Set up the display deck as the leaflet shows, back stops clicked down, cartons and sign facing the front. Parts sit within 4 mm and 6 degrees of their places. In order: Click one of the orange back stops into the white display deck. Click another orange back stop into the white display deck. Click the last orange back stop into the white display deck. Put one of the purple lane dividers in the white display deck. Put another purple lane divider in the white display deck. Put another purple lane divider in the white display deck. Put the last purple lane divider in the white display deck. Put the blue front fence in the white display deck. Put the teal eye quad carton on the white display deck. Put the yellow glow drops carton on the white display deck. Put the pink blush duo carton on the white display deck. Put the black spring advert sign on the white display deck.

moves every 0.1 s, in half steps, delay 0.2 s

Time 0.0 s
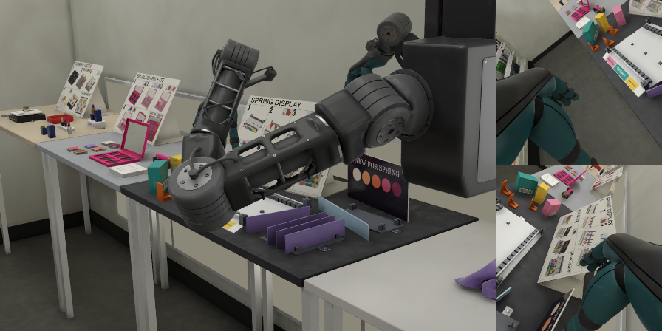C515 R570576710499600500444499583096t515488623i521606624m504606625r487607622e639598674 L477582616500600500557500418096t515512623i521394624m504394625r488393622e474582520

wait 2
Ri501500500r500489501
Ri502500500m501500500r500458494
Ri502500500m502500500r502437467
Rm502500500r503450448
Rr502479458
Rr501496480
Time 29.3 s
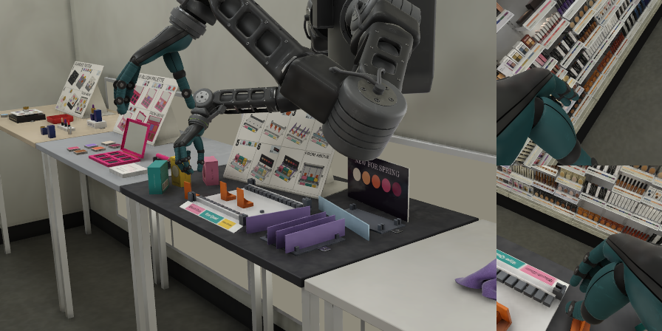C515 R447629743519595475423499436021t515529624i524565626m506565625r490540566e537573744 L454546539500600500599500510096t515512623i521394624m504394625r488393622e536546490

hold
hold
R500500500
R497504499
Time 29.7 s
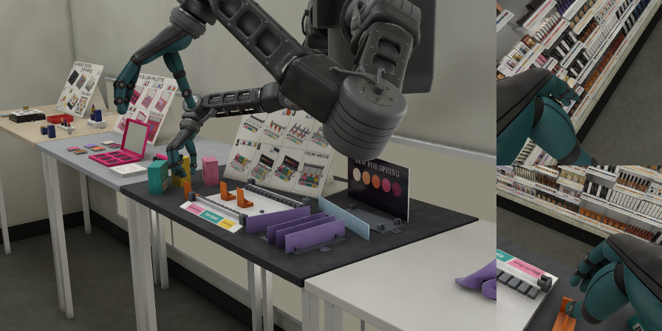C515 R443633747521594473423499436021t515529624i524565626m506565625r490540566e528571743 L454546539500600500599500510096t515512623i521394624m504394625r488393622e537546490

R497518497502498499500
R498532494
R498538494502498499500
R499536498
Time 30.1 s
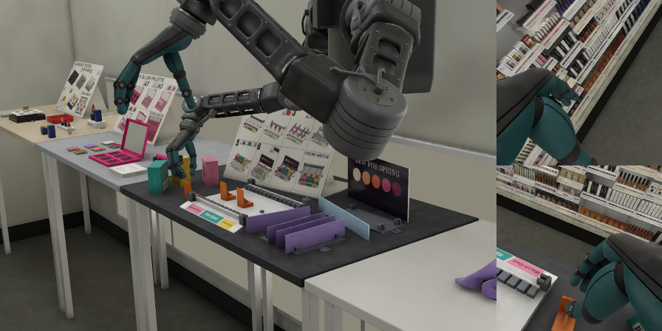C515 R443634747522594474424499435021t515529624i524565626m506565625r490540566e527572743 L454546539500600500599500510096t515512623i521394624m504394625r488393622e537546490

R500522500
hold
R500500500
hold
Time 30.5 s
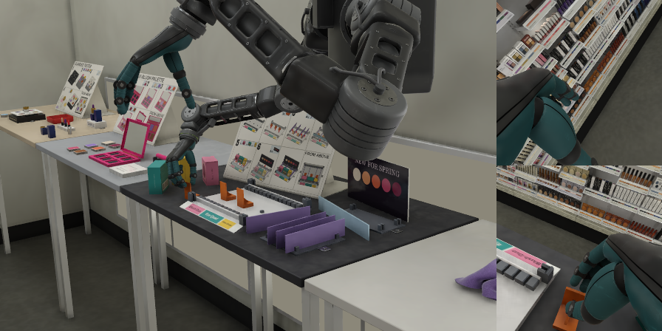C515 R442641746522594474424500435021t515529624i524565626m506565625r490540566e525573740 L454546539500600500599500510096t515512623i521394624m504394625r488393622e537546490

Rt500505500i500494500m500495500
hold
Rt500505500i500494500m500495500
Rt500504500i500494500m500495500
Rt500504500i500494500m500495500
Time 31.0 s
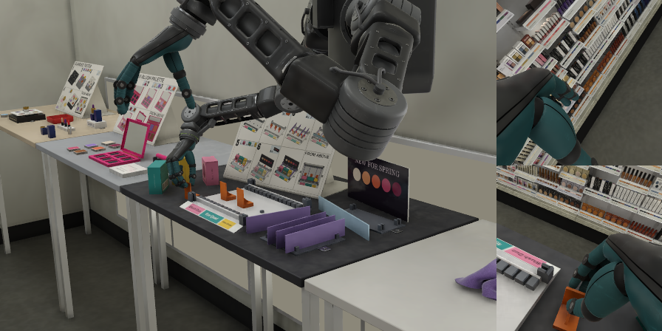C515 R442641746522594475424500435012t515533624i524560626m506560625r490540566e525573740 L454546539500600500599500510096t515512623i521394624m504394625r488393622e537546490

Rt499504500i500493500m500495500
Rt499505500m500495500
Rt500502500i500497499m500497500
Rt501506498i499495498m500498499r500500499
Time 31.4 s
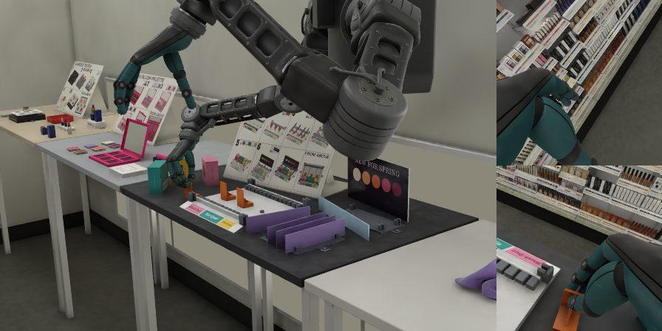C515 R442641746522594475424500435002t515537625i524554627m506555626r490540566e525573740 L454546539500600500599500510096t515512623i521394624m504394625r488393622e537546490

Rt501513495i498493497m499496497r500500497
R500498500t502517493i498492497m499494496
R500478500r500500497
R500456500t502516494i498491496m500492496r500500497
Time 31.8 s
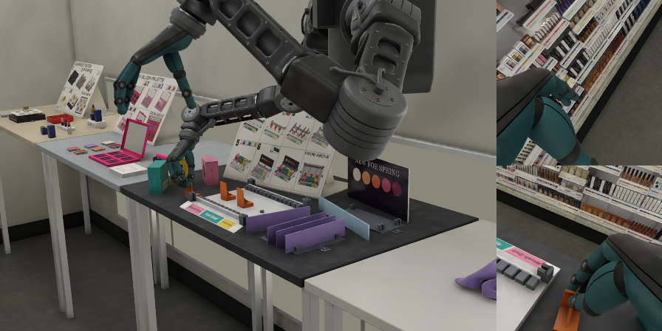C515 R442641746522594475424500435000t515538624i524552626m506554625r490540564e525573741 L454546539500600500599500510096t515512623i521394624m504394625r488393622e537546490

R504430498
R511414491r500500497
R528412473
R544422456497502499500i497491497r500501497
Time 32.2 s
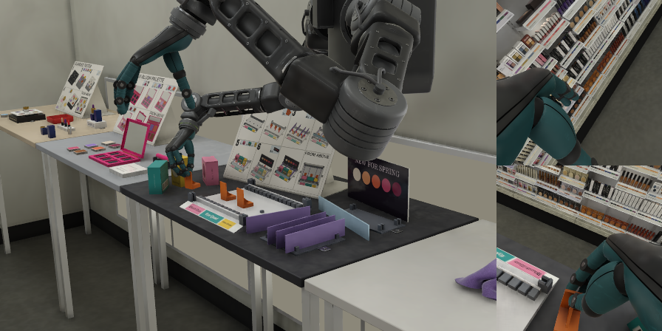C515 R443630746522594475424500435000t515539624i525551625m507554625r490540561e528572743 L454546539500600500599500510096t515512623i521394624m504394625r488393622e537546490

R563446437497504499500
R577470425497506499500
R585488417497506499500t503516494r500501499
R586496415497506499500
